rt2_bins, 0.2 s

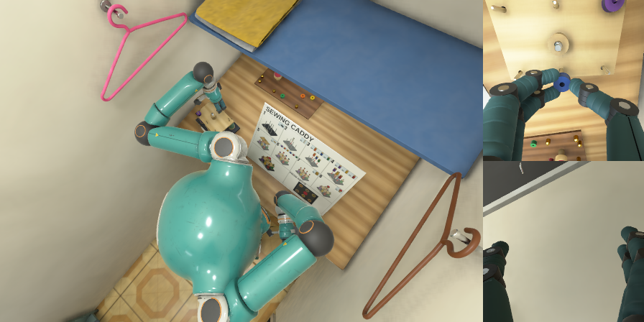R 266 -113 109, 17 -99 -1, 35 7 -93, 126, tips 0 -75 146, 12 74 147, -12 74 147. L -79 503 127, 1 0 -100, -65 76 0, 9, tips 0 14 145, 12 -13 146, -12 -11 146. Base. Camera 203 -22 1073, -15 28 -95, 99 10 -13

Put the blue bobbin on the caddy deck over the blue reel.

0 128 128 128 128 128 128 0 128 128 128 128 128 128 128 128 128 128 127 127 128 128 128 255 128 128 128 128 128 128 128 128 128 128 128 128
